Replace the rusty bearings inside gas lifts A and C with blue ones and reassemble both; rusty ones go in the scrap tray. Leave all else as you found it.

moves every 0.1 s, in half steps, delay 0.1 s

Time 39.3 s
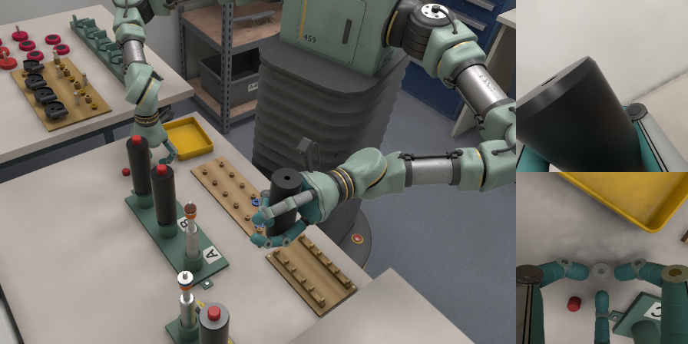C544 R442711473500600500551500414035t500474632i522512632m479512632e426627537 L509637363414500449449500586030t500486623i519486647m472486647e628620397

R501372503
R501370503
R501368503e495428502
R503370499
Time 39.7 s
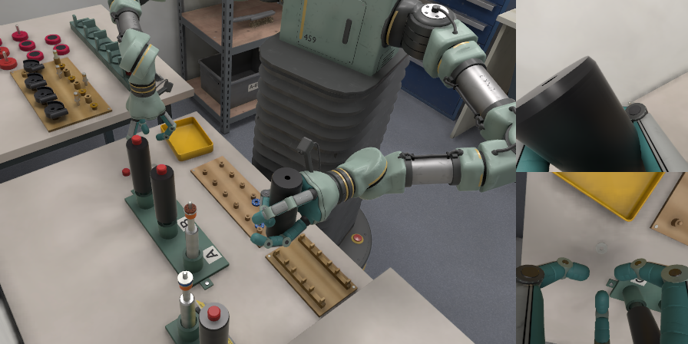C544 R442688473500600500551500414034t500475632i522512632m479512632e424616540 L509637363414500449449500586030t500485623i519486647m472486647e628620397

R504372495
R515380478
R526394453
R540422424 L502496501
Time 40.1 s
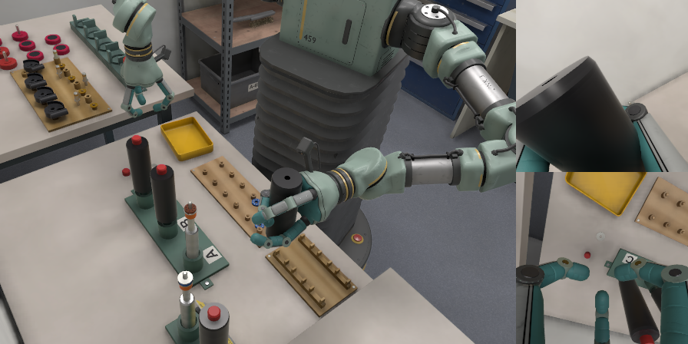C544 R442664471500600500551500414034t500475632i522512632m479512632e424603540 L509637363414500449449500586029t500487624i519486647m472486647e628620397

R550456402
R558482390
R558496388
R558500388
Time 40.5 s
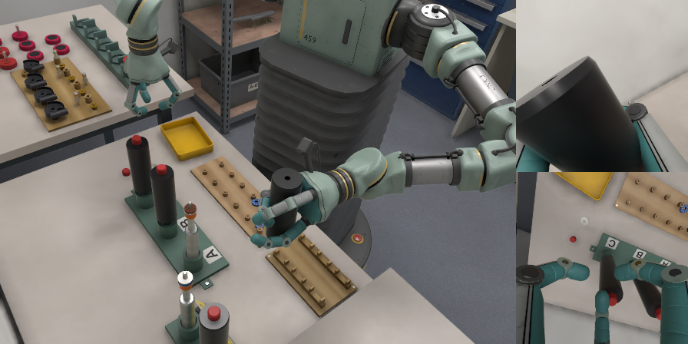C544 R450654454500600500551500414034t500475632i522512632m479512632e429597521 L509637363414500449449500586030t500486623i519486647m472486647e628620397

R558502390
R558502390
R556502389
R556502389
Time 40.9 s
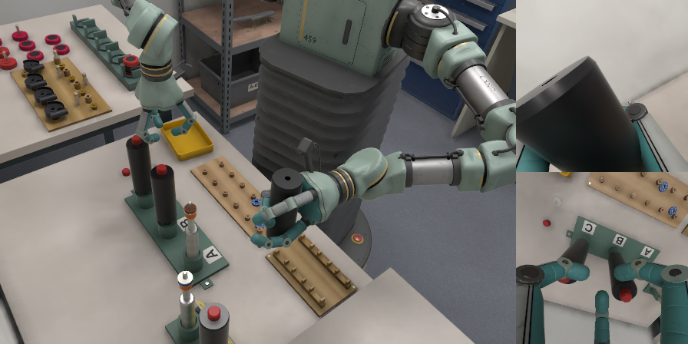C544 R461655432500600501551501414034t500475632i522512632m479512632e439597499 L509637363414500449449500586030t500485623i519486647m472486647e629620397

R556502389
R554502393
R552502398
R547506409
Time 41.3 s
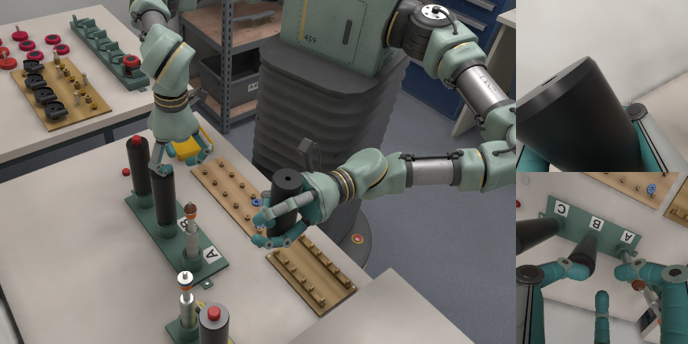C544 R471656410500600501551501414034t500475632i522512632m479512632e455597479 L509637363414500449449500586030t500486623i519486647m472486647e629620397

R538510427
R527512451
R514506475
hold
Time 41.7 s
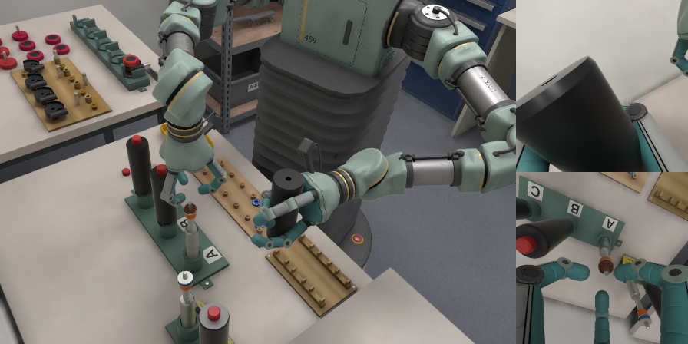C544 R478658395500600501551501414034t500475632i522512632m479512632e475600466 L510637363414500449449500586030t500487623i519486647m472486647e629620397

hold
hold
hold
R499518506
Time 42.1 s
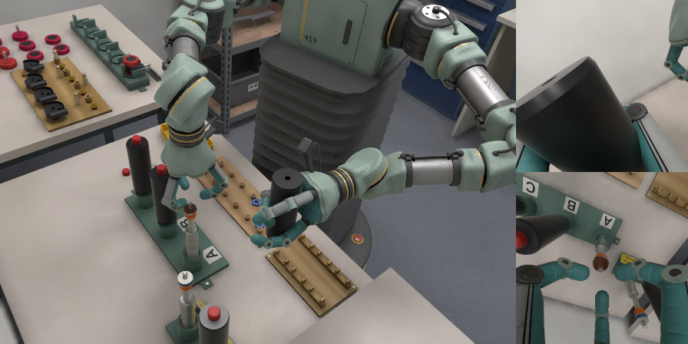C544 R479658393500600500551500414034t500475632i522512632m479512632e478600464 L509637363414500449449500586030t500486623i519486647m472486647e628620397

R499538506
R498548508
R499540506
R501522507
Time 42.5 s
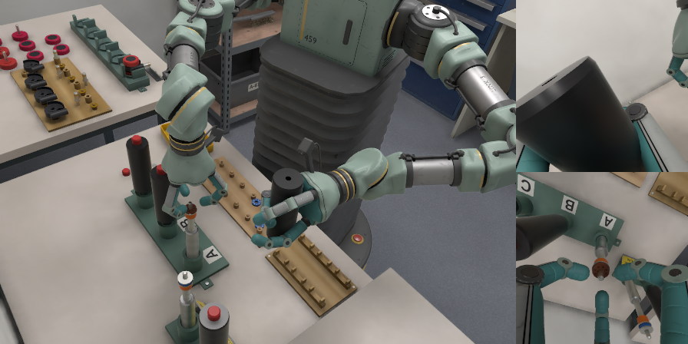C544 R479664393500600500551500414034t500475632i522512632m479512632e477604464 L509637363414500449449500586031t500485623i519486647m472486647e629620397

hold
hold
hold
hold
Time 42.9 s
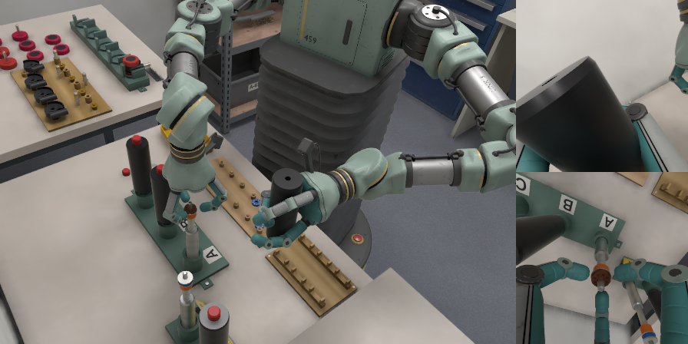C544 R479667393500600500551500414034t500475632i522512632m479512632e476606464 L509637363414500449449500586030t500487624i519486647m472486647e629620397

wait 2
Rt500505500i496498500m504498500
hold
Ri496498500m504498500
Rt500503500i496498500m504498500
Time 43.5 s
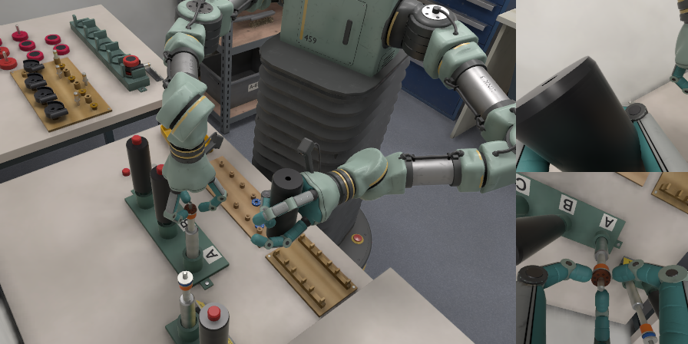C544 R479667393500600500551500414027t500479632i519511632m481511632e476606464 L509637363414500449449500586030t500485623i519486647m472486647e629620397

Rt500503500i496498500m504498500
Ri496498500m504497500
Rt500503500i496497500m504497500
Rt500504500i496497500m504497500
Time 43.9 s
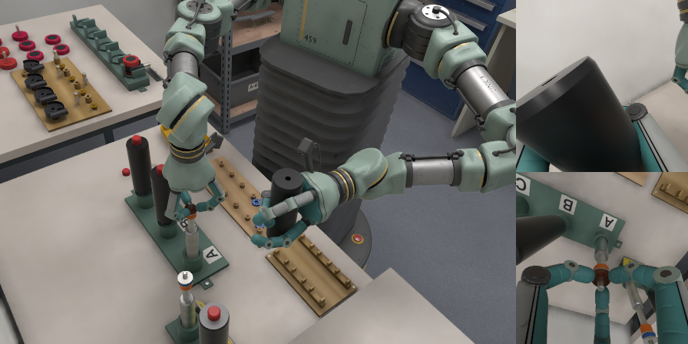C544 R479667393500600500551500414019t500482632i515509632m485509632e476606464 L509637363414500449449500586030t500487624i519486647m472486647e629620397

Rt500500499i499499499m501499499
Rt500502498i496498497m504498497
Ri496498496m505497496
Rm504498497
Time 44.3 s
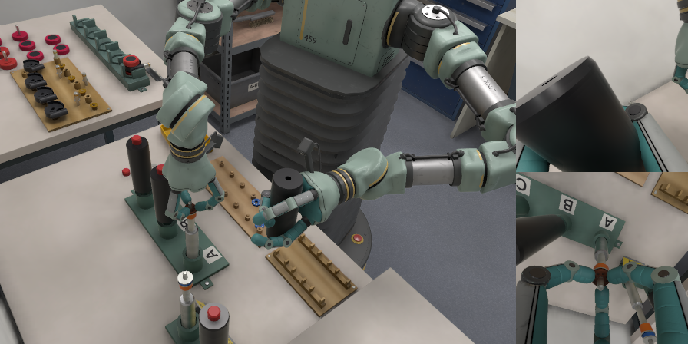C544 R479667393500600500551500414017t500482632i514508632m486508632e476605464 L509637363414500449449500586030t500486623i519486647m472486647e629620397

Rt500503498m505497497
Rt500504497i495497497
Rt500505497m506496496
Ri494496496
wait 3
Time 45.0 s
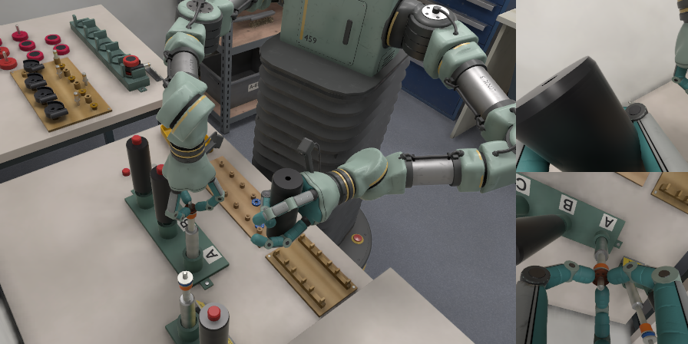C544 R479667393500600500551500414018t500482632i514508632m486508632e476605464 L509637363414500449449500586031t500485622i519486647m472486647e628620397

hold
R499486506
R499474506
R500460504
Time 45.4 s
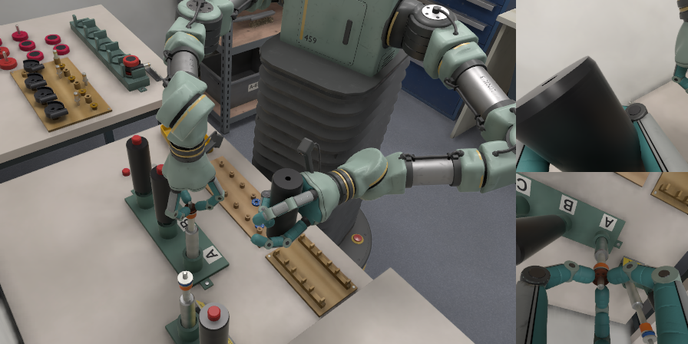C544 R479666393500600500551500414017t500482632i514508632m486508632e477605464 L509637363414500449449500586029t500487624i519486647m472486647e628620397

R502458510
R503452528500494500500
R503454550500490500500
R505478575500488500500
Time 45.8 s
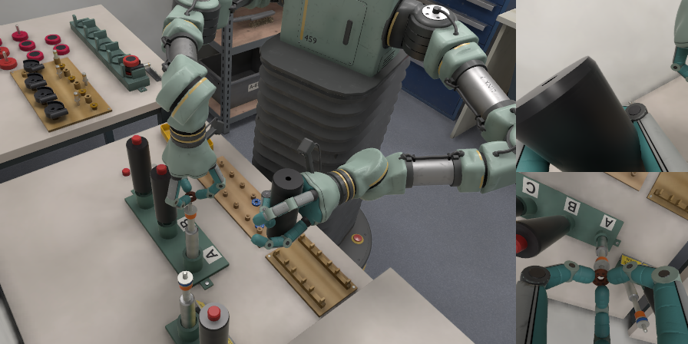C544 R479658395500600500553500415017t500482632i514508632m486508632e475600466 L510637363414500449449500586030t500486623i519486647m472486647e629620397

R506508591500490500500
R507530603501490498500
R510540612501488498500
R512544620501488498500
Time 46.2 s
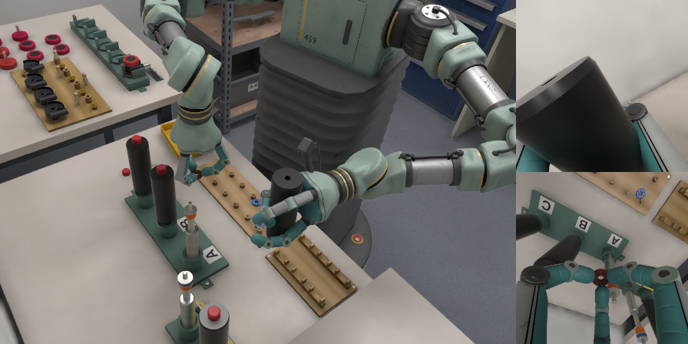C544 R480660412500600500558500419017t500482632i514508632m486508632e458599477 L509637363414500449449500586031t500485623i519486647m472486647e628620397

R512546622500488500500
R510546621501488498500
R505546622501486498500
R496548622503486499500
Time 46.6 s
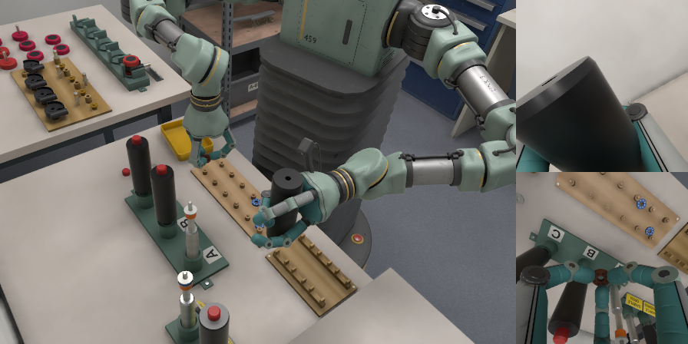C544 R483669434500600499565500424017t500482632i514508632m486508632e444605490 L509637363414500449449500586029t500487624i519486647m472486647e629620397

R485548619502486501500
R472548617502488501500
R463548613501488498500
R455546611501488498500
